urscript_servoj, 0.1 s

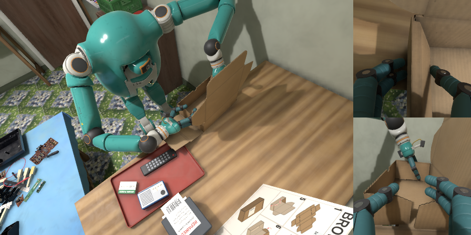R joints 57 35 -27 92 121 -58 10, 490 39 911, -10 99 -6, 98 11 15, 44, tips 0 -31 145, 12 29 147, -12 30 147. L joints 95 90 -83 131 -125 59 -8, 500 270 847, 50 -3 -86, 6 -100 7, 39, tips 0 39 146, 12 -20 146, -12 -16 147. Torso joints 403. Base. Camera 883 -214 1523, -53 25 -81, 60 78 -16
servoj([0.9871, 0.6076, -0.4651, 1.6008, 2.1185, -1.0131, 0.1748]) # right
rq_move(167) # right
set_thumb([0.000, -0.031, 0.145]) # right
set_index([0.012, 0.029, 0.147]) # right
set_middle([-0.012, 0.030, 0.147]) # right
servoj([1.6643, 1.5725, -1.4529, 2.2933, -2.1760, 1.0367, -0.1388]) # left
rq_move(176) # left
set_thumb([0.000, 0.039, 0.146]) # left
set_index([0.012, -0.020, 0.146]) # left
set_middle([-0.012, -0.016, 0.147]) # left
set_torso([0.403])
set_base([0.000, 0.000, 0.0000])

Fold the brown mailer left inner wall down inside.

servoj([0.9834, 0.6075, -0.4674, 1.6022, 2.1156, -1.0119, 0.1753]) # right
rq_move(165) # right
set_thumb([0.000, -0.032, 0.145]) # right
set_index([0.012, 0.030, 0.147]) # right
set_middle([-0.012, 0.028, 0.146]) # right
servoj([1.6595, 1.5733, -1.4518, 2.2932, -2.1869, 1.0395, -0.1385]) # left
rq_move(230) # left
set_thumb([0.000, 0.018, 0.141]) # left
set_index([0.012, -0.006, 0.141]) # left
set_middle([-0.012, -0.003, 0.141]) # left
set_base([0.000, 0.000, 0.0001])
